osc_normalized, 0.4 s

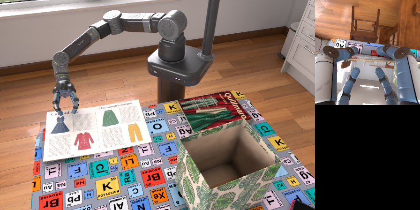R 574 -242 19, 60 57 -56, -32 82 48, 58, tips 0 -37 147, 36 0 146, 0 37 146, -37 0 146. Camera 1099 506 817, -65 -35 -67, -48 88 0

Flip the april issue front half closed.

[-0.108, 0.045, 0.233, -0.398, -0.366, 0.370, 0.23, 0.000, 0.000, 0.000, 0.000, 0.000, 0.000, 0.000, 0.000, 0.000, 0.000, 0.000, 0.000]
